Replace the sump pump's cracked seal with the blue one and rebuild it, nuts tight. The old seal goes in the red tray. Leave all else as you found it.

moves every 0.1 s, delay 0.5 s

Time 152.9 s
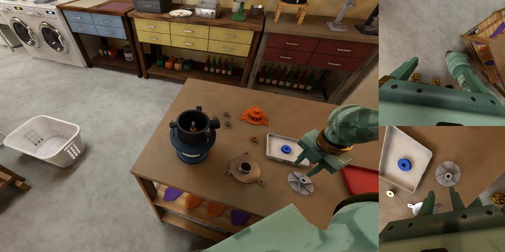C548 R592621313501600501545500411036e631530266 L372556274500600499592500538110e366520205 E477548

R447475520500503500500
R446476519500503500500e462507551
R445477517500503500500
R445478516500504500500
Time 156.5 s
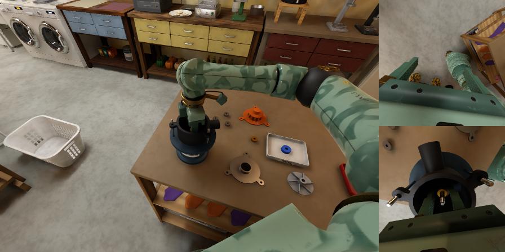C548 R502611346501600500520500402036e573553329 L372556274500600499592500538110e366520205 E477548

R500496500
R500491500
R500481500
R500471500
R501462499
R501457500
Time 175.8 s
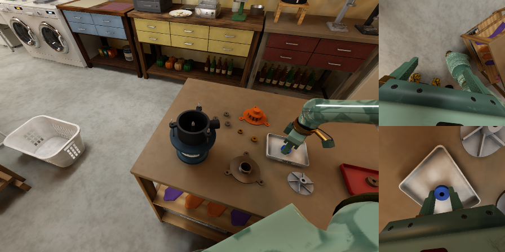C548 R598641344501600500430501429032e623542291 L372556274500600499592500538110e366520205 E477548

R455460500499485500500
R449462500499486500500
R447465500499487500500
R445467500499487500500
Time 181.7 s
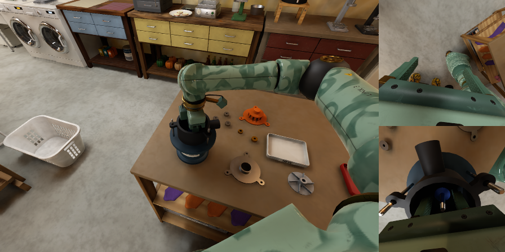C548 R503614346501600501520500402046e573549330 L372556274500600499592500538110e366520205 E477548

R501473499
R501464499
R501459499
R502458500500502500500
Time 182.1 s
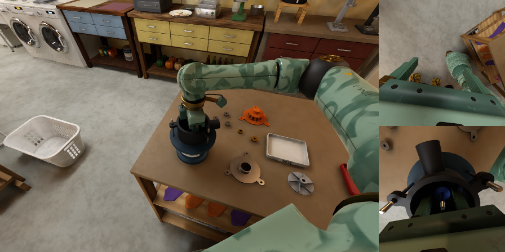C548 R503614346501600501520500402046e572548330 L372556274500600500592500538110e366520205 E477548

R506463502499505500490
R517473507499509500500
R529484513500513500500
R541495518500515500500
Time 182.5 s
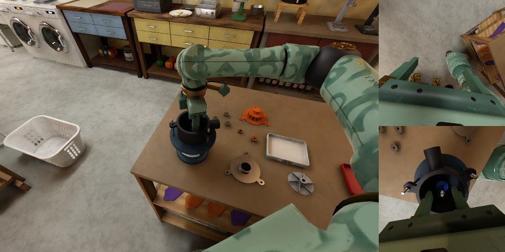C548 R503601346501600501520501402046e573542331 L372556274500600499592500538110e366520205 E477548

R549504521500514500500
R552512522500513500500
R552518522500512500500
R550525522500512500500
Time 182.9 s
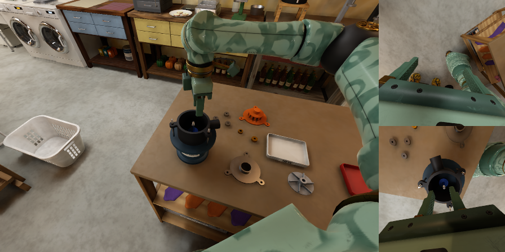C548 R508587348501600501510500401036e577533330 L372556274501600499592500538110e367520205 E477548

R547531521501511500500
R542538518501511500500
R536543516501511499500
R529548513500510499500
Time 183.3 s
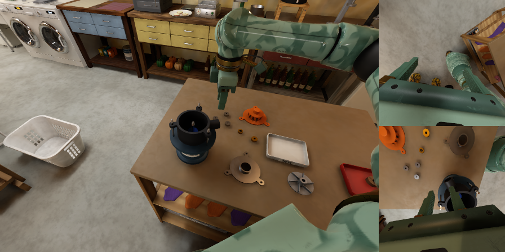C548 R528590357501600500490500401036e591534324 L372556274501600500592500538110e366520205 E477548

R522551510501509500500
R515549507501508500500
R508543504501507500500e494514502
R503529502501504500500e494508503
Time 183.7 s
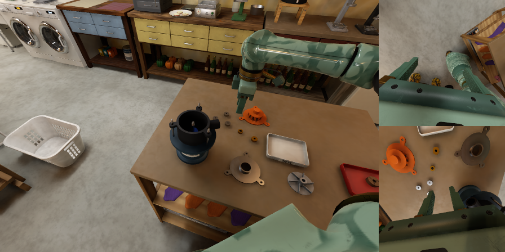C548 R548604365501600500473500404036e601540318 L372556274500600500592500538110e366520205 E477548

R500516501501502500500
R499506500
R499502499
hold
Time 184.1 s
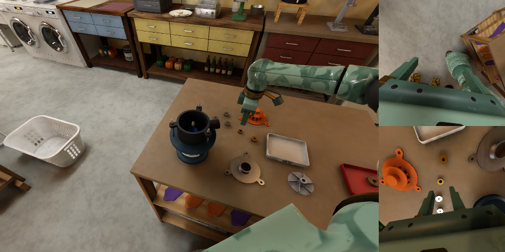C548 R557625369501600500461500408036e602548316 L372556274500600500592500538110e366520205 E477548

hold
R500503500
R500507500
R500513500
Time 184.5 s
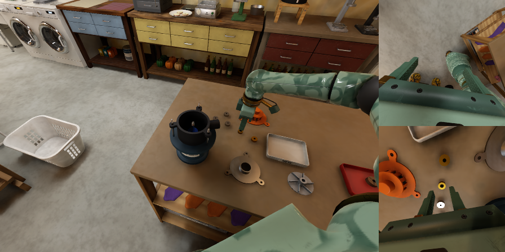C548 R557632369501600501458501409036e600550317 L372556274500600499592500538110e366520205 E477548

R500517500
R501518500
R501515500
R500511500
R500506500
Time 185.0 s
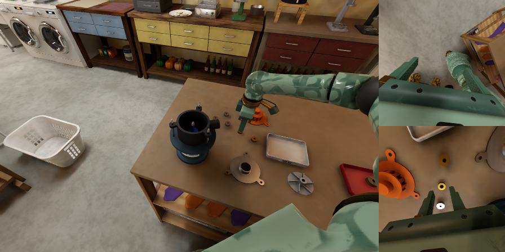C548 R557633369501600501458501409036e600551317 L372556274500600499592500538110e366520205 E477548

hold
hold
R500499500500500500464
hold
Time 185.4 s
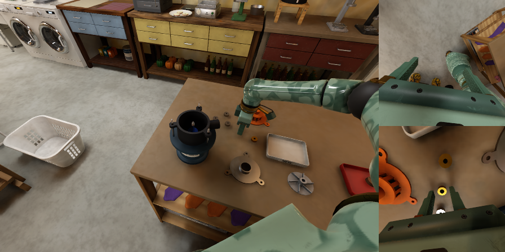C548 R557641369501600500459501409036e598554318 L372556274500600499592500538110e366520205 E477548

hold
hold
hold
hold
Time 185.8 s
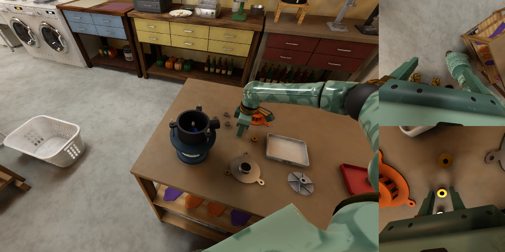C548 R557642369501600501459501409036e597555318 L372556274500600499592500538110e366520205 E477548

R500496499
R500491499
R499479499500499500500
R498467498500497500500
R494454496500495500500
R489446495499493500500
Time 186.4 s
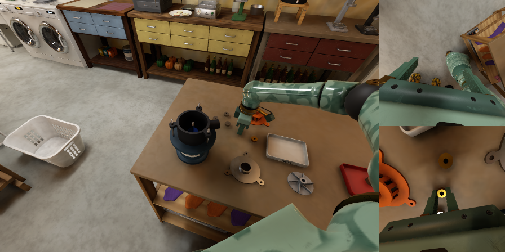C548 R557642369501600500459501409019e597555318 L372556274500600499592500538110e366520205 E477548

R482444492499491500500
R476446489499490500500e498479504
R470449486499490500500
R464453483499490500500
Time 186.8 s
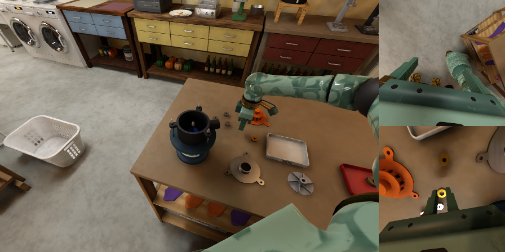C548 R556632369501600501461502408019e600551317 L372556274500600499592500538110e366520205 E477548

R458459481499490500500
R454463480499489500500
R451469478499488500500
R449475477500488500500
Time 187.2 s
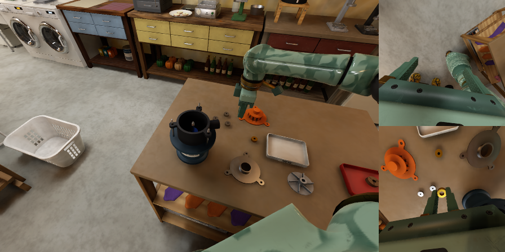C548 R548608365501600501473501404019e602543317 L372556274500600499592500538110e366520205 E477548

R449483477500487500500
R452490478500486500500
R461498482499487500500
R471504487499488501500
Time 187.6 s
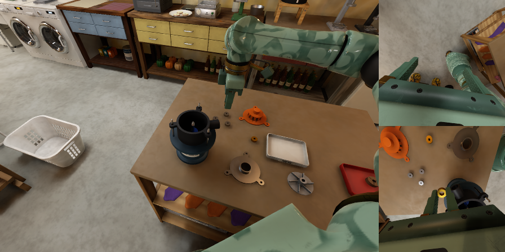C548 R530591358501600501488501401019e595536322 L372556274500600499592500538110e366520205 E477548

R484506492500491501500
R493505496500494501500
R498502499500497500500
hold
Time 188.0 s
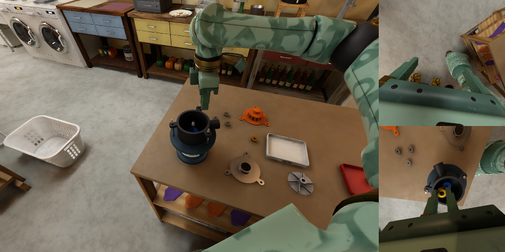C548 R509585349502600501508501400019e580532328 L372556274500600499592500538110e366520205 E477548

hold
hold
R501503499
R501507499
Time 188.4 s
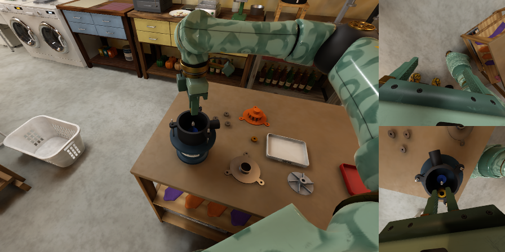C548 R502588346501600500520500402019e573533331 L372556274500600499592500538110e366520205 E477548

R501513500
R501518500
R500520500
R500520500
R500518500
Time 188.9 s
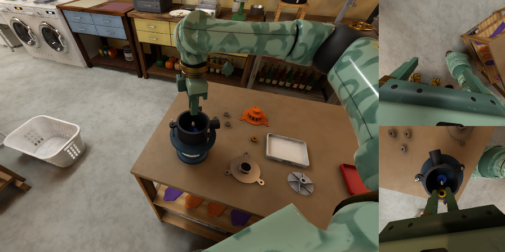C548 R502588346501600500520500402019e573533331 L372556274500600499592500538110e366520205 E477548

R501516499
R500512499
R500509500
R500506500
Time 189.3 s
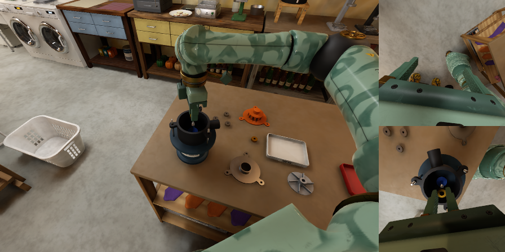C548 R503595346501600500520500402019e573538331 L372556274500600499592500538110e366520205 E477548

R500504500
hold
hold
hold
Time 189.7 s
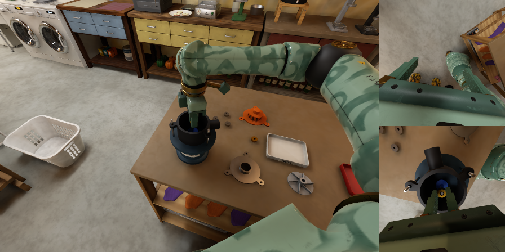C548 R503602346501600500520500402019e573542331 L372556274500600499592500538110e366520205 E477548

R501503500
R501507500
R500511500
R500512500501500500500
